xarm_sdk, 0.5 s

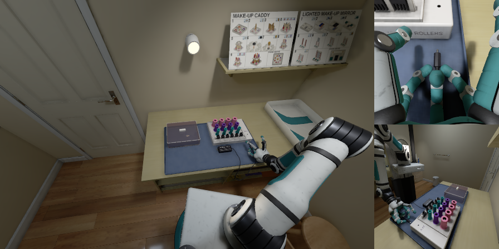R 573 -219 21, 77 23 -60, -29 -70 -65, 57, tips 0 -73 147, 108 -35 132, 9 12 147, 12 -17 99, -15 -6 147. Base. Camera 18 197 869, 64 10 -76, 16 -99 0
arm.set_servo_cartesian([572.7, -219.4, 21.3, -132.9, -28.1, -49.6])
arm.set_gripper_position(306)
arm.move_thumb(0.0, -73.5, 146.7)
arm.move_index(108.4, -35.3, 131.7)
arm.move_middle(9.5, 12.0, 146.6)
arm.move_ring(12.4, -16.6, 99.1)
arm.move_little(-14.8, -5.8, 146.8)
base.move(0.0, 0.0, 0.0)

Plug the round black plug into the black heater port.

arm.set_servo_cartesian([573.5, -218.9, 18.5, -133.0, -27.9, -49.5])
arm.set_gripper_position(205)
arm.move_thumb(0.0, -73.1, 146.6)
arm.move_index(107.9, -35.0, 132.3)
arm.move_middle(1.2, 3.0, 139.7)
arm.move_ring(12.4, -16.6, 99.0)
arm.move_little(-4.1, -0.3, 140.8)
